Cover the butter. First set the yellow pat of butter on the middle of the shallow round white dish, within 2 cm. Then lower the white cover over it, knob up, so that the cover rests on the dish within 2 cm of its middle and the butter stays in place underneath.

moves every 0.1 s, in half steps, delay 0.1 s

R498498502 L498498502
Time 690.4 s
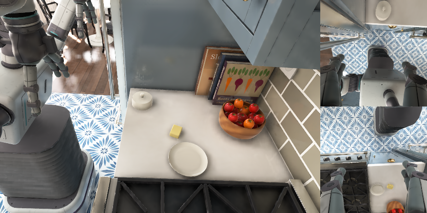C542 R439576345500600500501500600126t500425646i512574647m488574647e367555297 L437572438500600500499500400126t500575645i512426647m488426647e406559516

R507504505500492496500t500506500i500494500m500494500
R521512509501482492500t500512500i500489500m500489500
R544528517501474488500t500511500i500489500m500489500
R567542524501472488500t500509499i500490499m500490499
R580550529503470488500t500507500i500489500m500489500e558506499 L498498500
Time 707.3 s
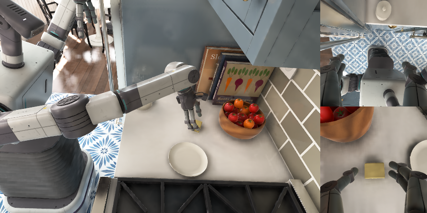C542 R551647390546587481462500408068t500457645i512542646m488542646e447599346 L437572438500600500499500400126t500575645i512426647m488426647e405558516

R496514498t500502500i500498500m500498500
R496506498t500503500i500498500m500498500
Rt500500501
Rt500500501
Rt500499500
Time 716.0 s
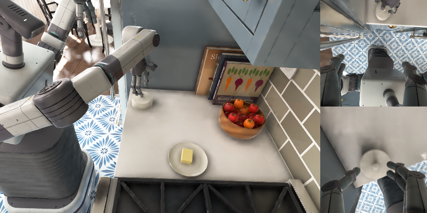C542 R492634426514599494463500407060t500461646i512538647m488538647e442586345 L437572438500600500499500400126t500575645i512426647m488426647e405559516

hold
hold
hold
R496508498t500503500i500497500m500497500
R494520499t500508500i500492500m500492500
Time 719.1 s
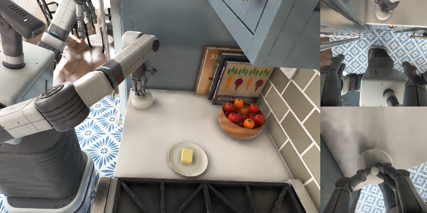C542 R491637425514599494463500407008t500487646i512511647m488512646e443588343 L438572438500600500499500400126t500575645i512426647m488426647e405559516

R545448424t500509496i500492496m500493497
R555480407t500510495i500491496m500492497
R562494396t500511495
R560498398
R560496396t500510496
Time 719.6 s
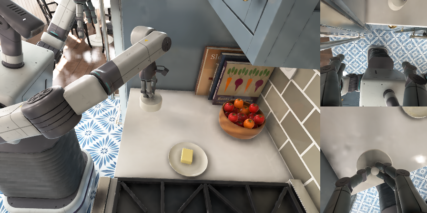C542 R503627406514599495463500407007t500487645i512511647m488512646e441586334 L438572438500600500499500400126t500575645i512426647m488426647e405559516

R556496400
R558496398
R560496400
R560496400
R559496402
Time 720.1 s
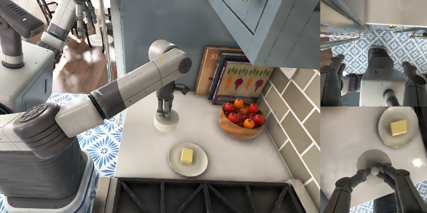C542 R520627379514599495463500407007t500487645i512511647m488512646e440590324 L437572438500600500499500400126t500575645i512426647m488426647e405558516

R559496402
R557498404
R548506416
R538512433
R523518459
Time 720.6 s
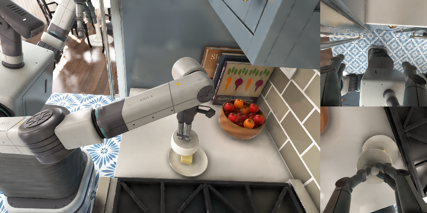C542 R535628355514599495463500407007t500487645i512511647m488512646e442593324 L437572438500600500499500400126t500575645i512426647m488426647e405558516

R508520483
R499512494
hold
R496496500
hold
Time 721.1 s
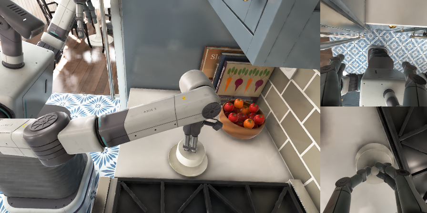C542 R539633349514599495463500407007t500487645i512511647m488512646e442596324 L437572438500600500499500400126t500575645i512426647m488426647e405558516

hold
hold
R494496503
R495496505
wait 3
R494506497
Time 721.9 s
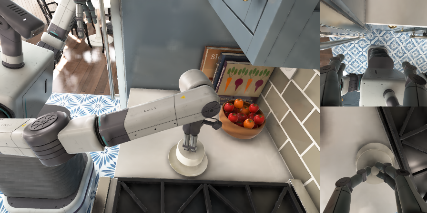C542 R539633349514599495463500407007t500487645i512511647m488512646e442596324 L437572438500600500499500400126t500575645i512426647m488426647e405558516

R493514495
R494518497
R494518499
R496516498
R496512500
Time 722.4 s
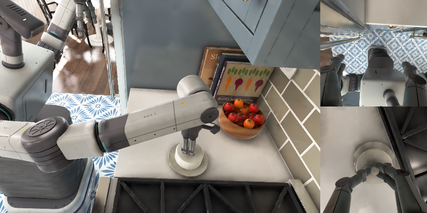C542 R538637349514599494463500407007t500487645i512511647m488512646e442597321 L437572438500600500499500400126t500575645i512426647m488426647e405558516

R496510502
R496508500
R496504500
hold
R496498500
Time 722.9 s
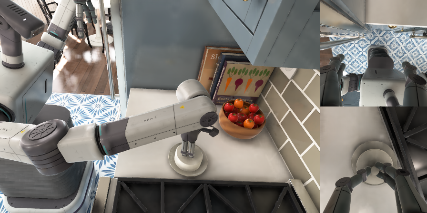C542 R538640349514599494463500407007t500487645i512511647m488512646e442599320 L437572438500600500499500400126t500575645i512426647m488426647e405558516

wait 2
Rt500505498i500496498m500495498
Rt500499500i500500501m500499500
R498496500i500501500m500501500
R498492500t500499500i500502500m500502500
R496480500t500499500i500502500m500503500
R492462501t500498500i500503500m500503500
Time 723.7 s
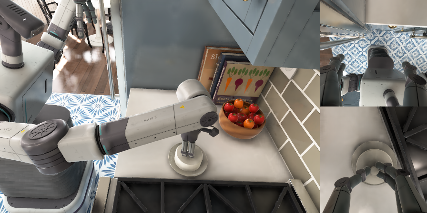C542 R538640348514599494463500407011t500485646i512513647m488513646e442599320 L437572438500600500499500400126t500575645i512426647m488426647e405559516

R478436501t500491500i500510500m500509500
R462420501t500487500i500515499m500513500e483464496
R439424499t500483500i500518500m500517500e473460473
R427438499t500486500i500515500m500514500
R432452500i500509500
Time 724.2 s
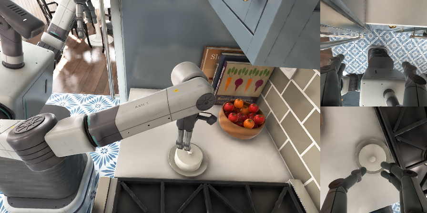C542 R531625349514599494463500407037t500472646i512527647m488526647e438591317 L437572438500600500499500400126t500575645i512426647m488426647e405559516

R442462501m500505500
R458474501t500498500
R472482501
hold
R494494501
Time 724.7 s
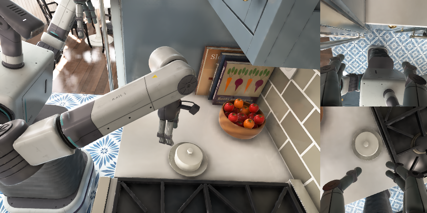C542 R518617349514599494463500407055t500464646i512536647m488536647e431587308 L437572438500600500499500400126t500575645i512426647m488426647e405559516

hold
hold
hold
hold
hold
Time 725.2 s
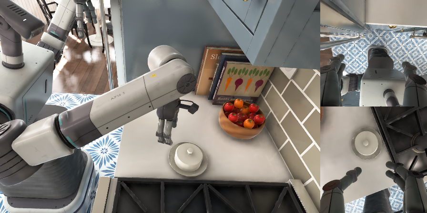C542 R518617348514599495463500407055t500463646i512536647m488536647e431587308 L437572438500600500499500400126t500575645i512426647m488426647e405559516

hold
hold
hold
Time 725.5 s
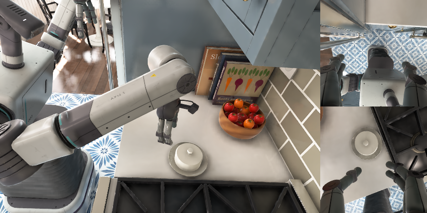C542 R518617349514599495463500407055t500463646i512536647m488536647e431587308 L437572438500600500499500400126t500575645i512426647m488426647e405559516

hold
hold
hold
hold
hold
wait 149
done
